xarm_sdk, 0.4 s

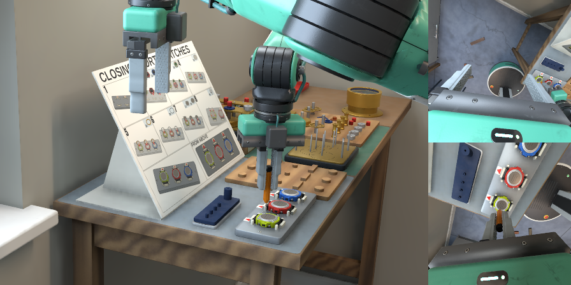R 485 -50 96, 0 0 -100, -93 -37 0, 11. L 629 217 309, 0 0 -100, 0 -100 0, 110. Base. Camera 373 1141 545, 17 -94 -30, -98 -19 4
right.set_servo_cartesian([485.0, -50.1, 96.3, -179.9, 0.0, -68.6])
right.set_gripper_position(88)
left.set_servo_cartesian([629.0, 217.4, 308.7, 180.0, 0.1, 0.0])
left.set_gripper_position(850)
base.move(0.0, 0.0, 0.0)

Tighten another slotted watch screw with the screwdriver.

right.set_servo_cartesian([476.9, -55.3, 96.3, -179.9, 0.1, -19.4])
right.set_gripper_position(0)
left.set_servo_cartesian([629.2, 217.3, 308.5, 180.0, 0.2, 0.0])
